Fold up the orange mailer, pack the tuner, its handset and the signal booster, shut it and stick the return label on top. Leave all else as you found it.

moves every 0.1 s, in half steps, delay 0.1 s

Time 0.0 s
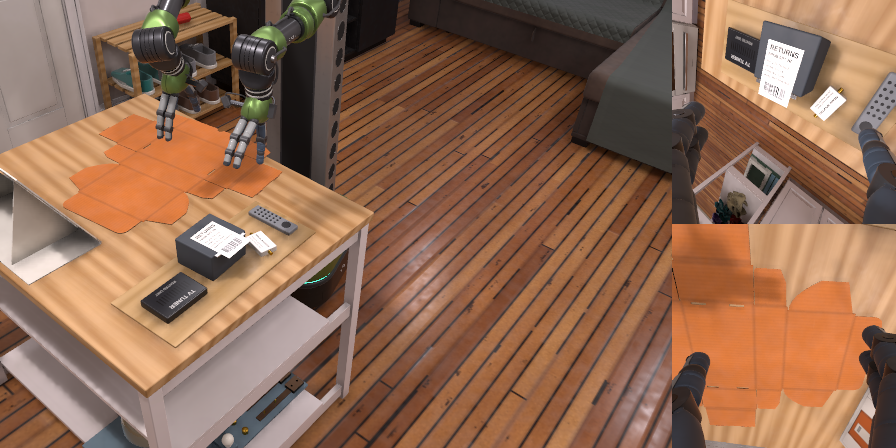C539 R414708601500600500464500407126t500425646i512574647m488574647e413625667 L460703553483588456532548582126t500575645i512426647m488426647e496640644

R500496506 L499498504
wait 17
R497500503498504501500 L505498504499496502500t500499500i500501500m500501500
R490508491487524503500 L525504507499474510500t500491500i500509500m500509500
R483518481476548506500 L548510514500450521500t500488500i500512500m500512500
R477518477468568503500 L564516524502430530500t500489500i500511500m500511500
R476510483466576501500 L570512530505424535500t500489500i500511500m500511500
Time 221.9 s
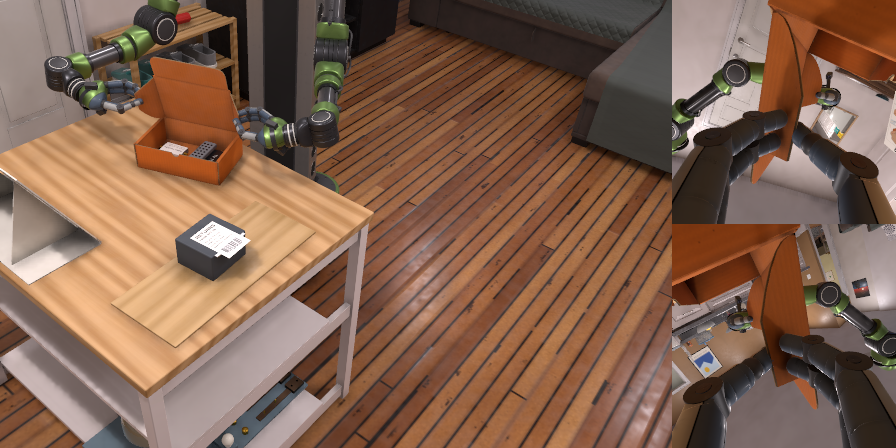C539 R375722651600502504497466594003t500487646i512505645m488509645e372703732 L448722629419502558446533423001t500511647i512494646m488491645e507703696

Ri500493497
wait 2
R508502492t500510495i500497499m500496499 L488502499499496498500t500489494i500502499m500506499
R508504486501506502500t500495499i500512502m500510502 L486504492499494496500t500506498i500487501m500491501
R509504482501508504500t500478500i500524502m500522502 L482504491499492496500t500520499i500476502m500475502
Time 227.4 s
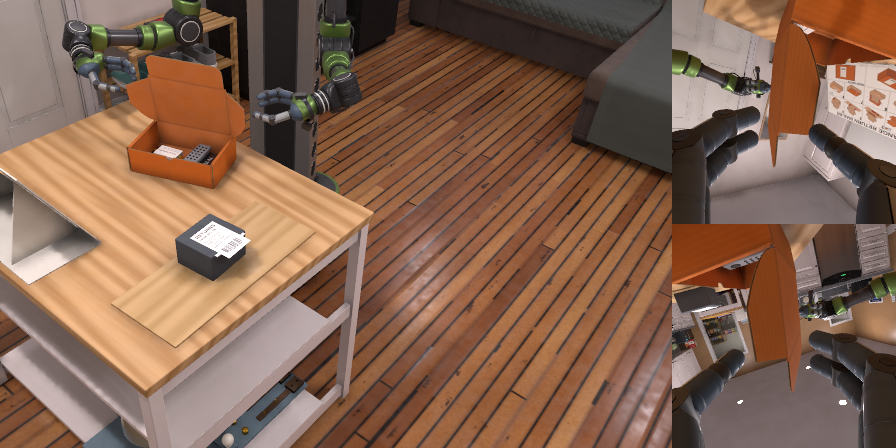C539 R363716665590517460543483589055t500457646i512529647m488529647e387713757 L460716636402516515488517402041t500530646i512472647m488471647e510715731

R499506483i500495500m500495500 L495506488t500495500i500506500m500505500
R499506483502500501500i500495500m500495500 L495506488502498499500t500495500i500506500m500505500
R499506483i500495500m500495500 L494506490t500495500i500506500m500505500
R499506483502500501500i500495500m500495500 L494506490t500495500i500506500m500505500
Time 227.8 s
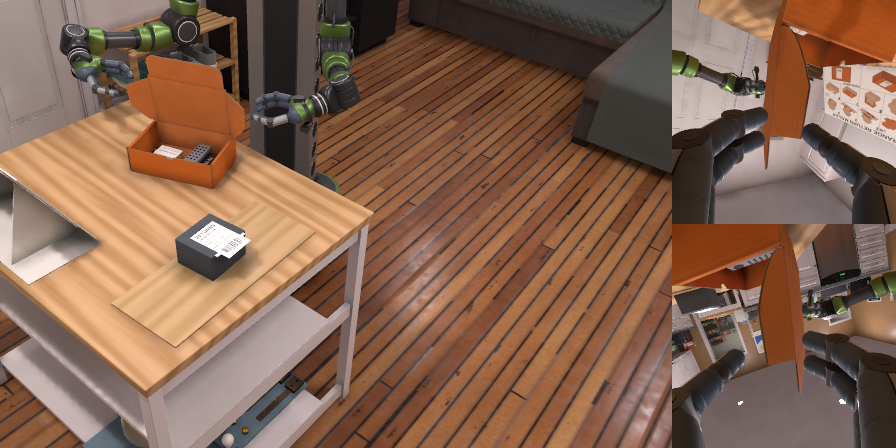C539 R363718661591516461542481589049t500457646i512523647m488523647e385713755 L459718634402517514490518402029t500524646i512479647m488477647e510714729

R499506483502500501500i500495500m500495500 L494506490502498501500t500495500i500506500m500505500
R499506483i500495500m500495500 L494506490t500495500i500506500m500505500
R500504485502500501500i500495500m500495500 L494506490502496501500t500495500i500506500m500505500
R499504487i500495500m500495500 L496504493t500495500i500506500m500505500
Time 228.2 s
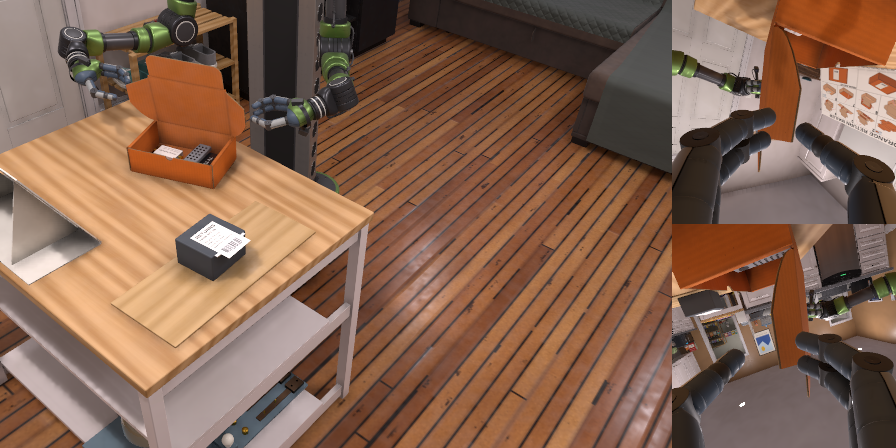C539 R362719658591517461542480589044t500457646i512518647m488518647e384712753 L458719632402517513490520402017t500518646i512485647m488482647e509714728

R501502490i500494500m500495500 L498504493501498498500t500495500i500506500m500506500
R500502494i500494500m500495500 Lt500495500i500506500m500506500
R501500498500500500500i500494500m500495500 Lt500495500i500506500m500506500
Ri500494500m500495500 L499498502t500495500m500506500
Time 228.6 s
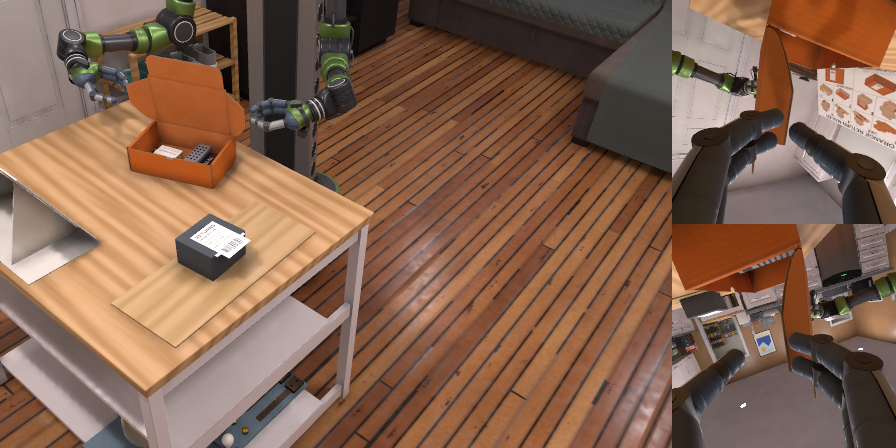C539 R362720656591517461542480589038t500457646i512512647m488512647e383712752 L458720630402517512492520402005t500512646i512492647m488488647e509714727

Ri500494500m500495500 L499498502t500495500m500506500
Rm500495500 Lt500496499i500503499m500503499
Rt500504500i500497499m500498499 Lt500490495i500508496m500508496
Rt500512499i500493497m500494497 Lt500487493i500511494m500510495
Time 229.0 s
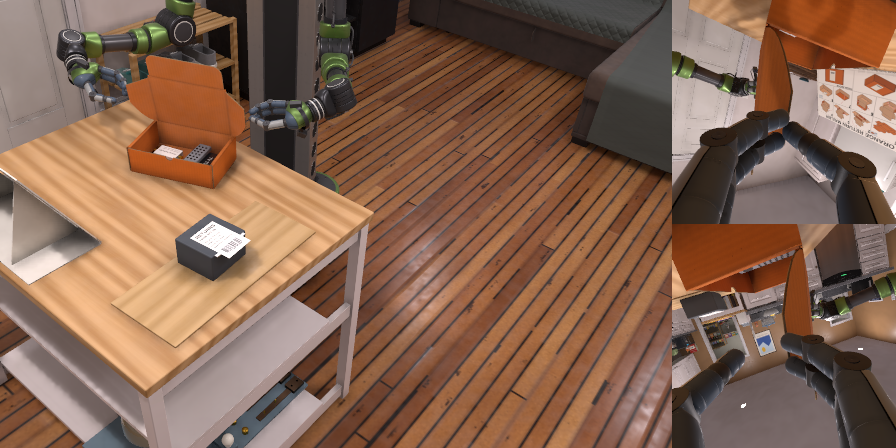C539 R362720656591517461541480589032t500457646i512505647m488507647e383712751 L457720630402518512492520402000t500507646i512496647m488495647e509714727

Rt500505500i500499500m500498500 Lt500483491i500513493m500513494
Rt500505500 Lt500491496i500508496m500507497
Rt500505500 Lt500498500i500502499m500501500
Rt500505500 Lt500501501i500499500m500499501
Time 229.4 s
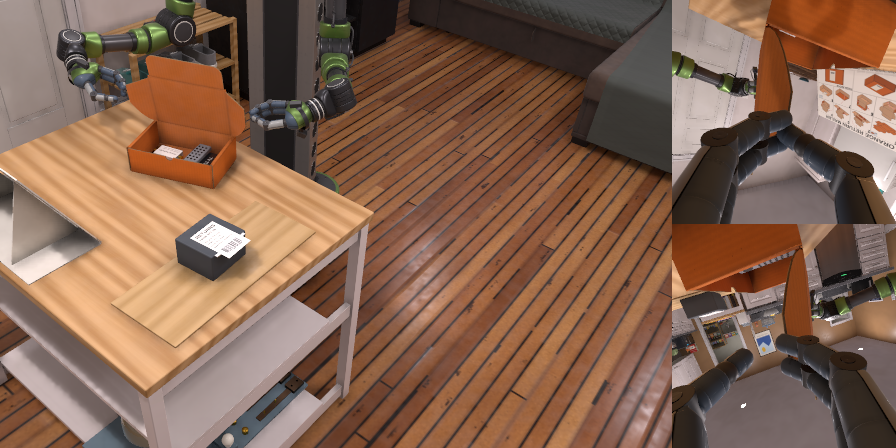C539 R362720656591517461542480589022t500464645i512502646m488504646e383712751 L457720630402518512492520402000t500503643i512498646m488498645e509714727

Rt500505500i500501500 Lt500501500m500499500
Rt500505500
Rt500505500 Li500502499
Rt500505500
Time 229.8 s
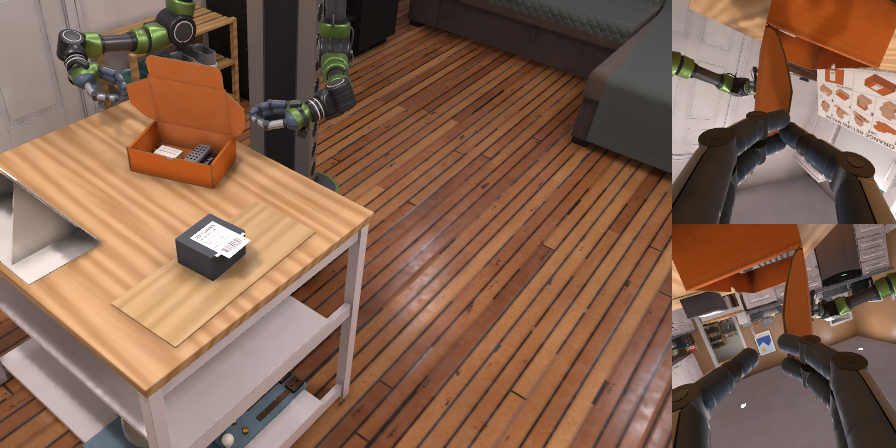C539 R362720656591517461542480589017t500470645i512504647m488504647e383712751 L457720630402518512492520402000t500505644i512496646m488496646e509714727

Rt500505500 Lm500501500
Rt500505500 Lt500499500
Rt500505500
Rt500505500
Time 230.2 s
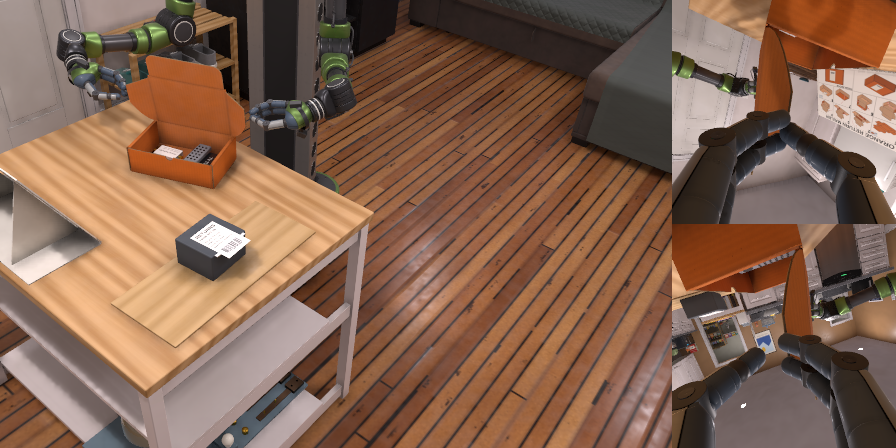C539 R362720656591517461542480589011t500476645i512504647m488504647e383712751 L457720630402518512492520402000t500505644i512497646m488496646e509714727

Rt500505500
Rt500505500
Rt500505500
R501498502t500505500
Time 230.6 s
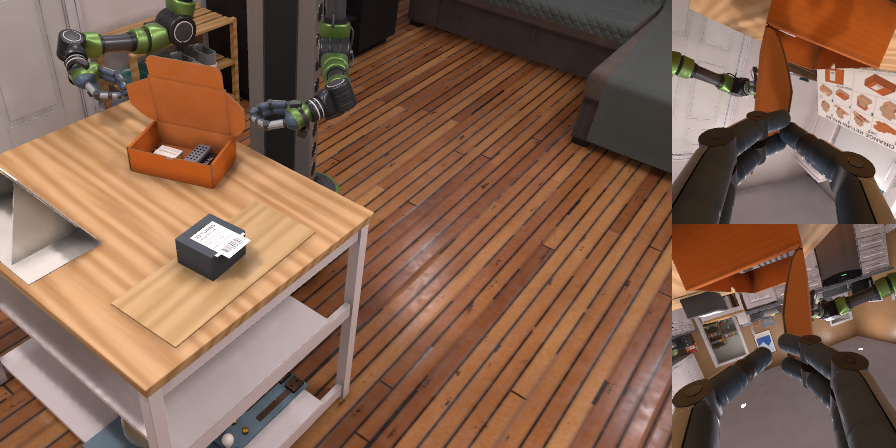C539 R362720656591517461542480589005t500482645i512504647m488504647e383712751 L457720630402518512492520402000t500505644i512497646m488496646e509714727

R500496508500504500500t500505500
R500496515501506502500t500505500
R501496519501508502500t500505500
R503496518501508502500t500505500
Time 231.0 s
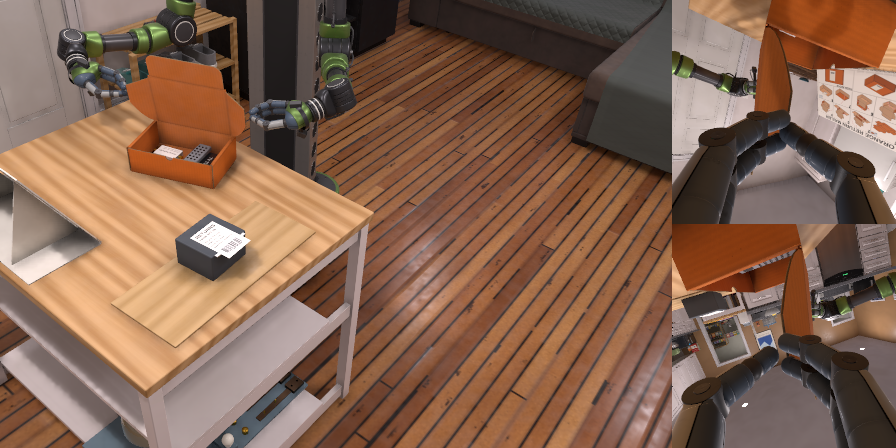C539 R362720657590517460543480588000t500488645i512504647m488504647e383712752 L457720630402518512492520402000t500505644i512497646m488496646e509714727

R503498513t500505500
Rt500502499i500498499m500498499
Rt500509495i500493496m500492496
Rt500516491i500487493m500486493
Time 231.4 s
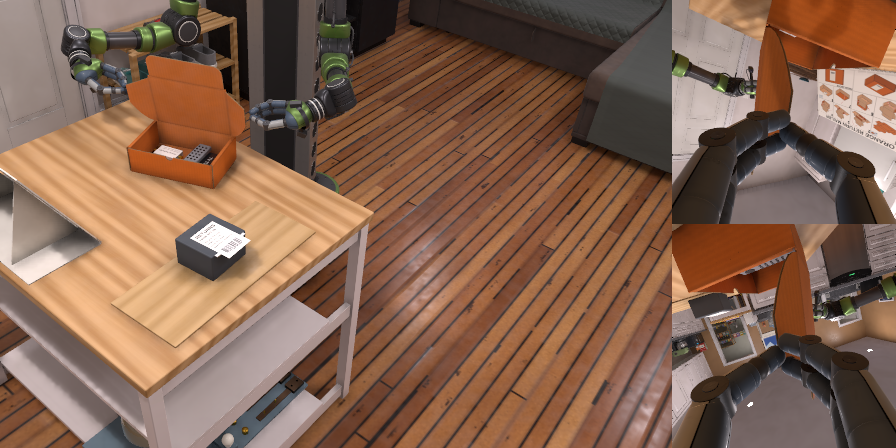C539 R362719659588519457546480586000t500493645i512504647m488504647e386713755 L457720630402518512492520402000t500505644i512497646m488496646e509714727

Rt500518490i500485493m500485493
Rt500510495i500491496m500492496
R504500499498496499500t500503499i500497499m500497499 L496500501
R510502494499494498500t500498501i500501501m500502501 L490500499499502502500
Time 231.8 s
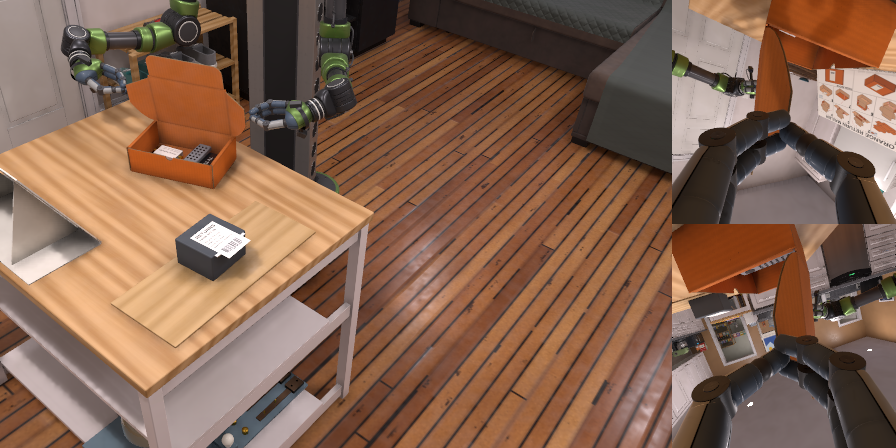C539 R362720659588519457546479586000t500496643i512501645m488501645e386713755 L457720630402518512492520402000t500505644i512497646m488496646e509714727

R513502491499490498500 L484502500501504502500
R513502491499488498500i500501500m500501500 L484502500501506502500
R508502488501486496500 L484502498501508502500
R505502483501486496500 L488502492504512501500
